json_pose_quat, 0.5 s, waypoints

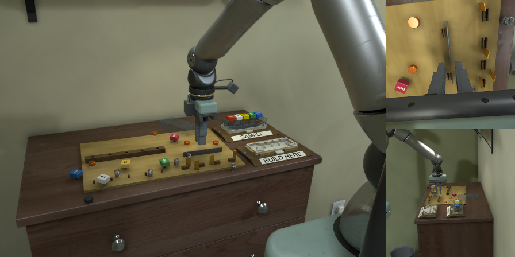R 472 198 58, 0 0 -100, -100 4 0, 14. Base. Camera -296 517 433, 86 -33 -38, -35 -94 2
{"arm": {"position": [0.472, 0.198, 0.058], "rotation": [0.001, 0.691, -0.723, 0.000], "gripper": 0.014}, "base": [0.000, 0.000, 0.000]}

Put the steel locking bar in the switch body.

{"arm": {"position": [0.472, 0.198, 0.029], "rotation": [0.001, 0.694, -0.720, 0.000]}}
